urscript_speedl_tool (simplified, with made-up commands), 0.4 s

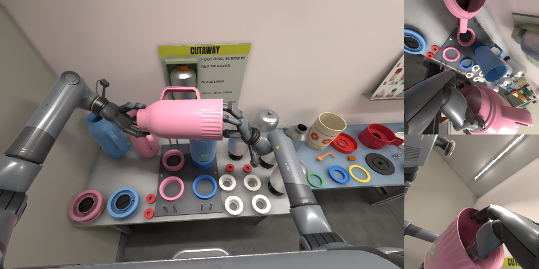R 40 424 371, -99 -3 13, 3 -100 0, 89, tips 17 1 125, 29 105 124, 6 107 125, -18 105 122. L -194 439 413, 98 -14 -12, -12 -98 16, 75, tips 17 -4 124, 28 -93 125, 6 -97 124, -16 -89 121. Base. Camera 869, 0 79 61, 100 0 0

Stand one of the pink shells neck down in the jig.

right: speedl(in_tool([-0.002, 0.001, -0.001, 0.00, 0.01, 0.01]), a=5)
right: rq_move(0)
right: set_thumb([0.003, 0.004, 0.003])
right: set_index([0.000, 0.000, 0.000])
right: set_middle([0.000, 0.000, 0.000])
right: set_ring([-0.003, 0.003, -0.002])
left: speedl(in_tool([0.000, 0.000, 0.000, 0.00, 0.00, 0.00]), a=5)
left: rq_move(46)
left: set_thumb([-0.003, 0.090, 0.010])
left: set_index([0.003, -0.059, 0.000])
left: set_middle([0.000, -0.038, -0.001])
left: set_ring([0.000, -0.020, 0.000])
set_base([0.000, 0.000, 0.000])
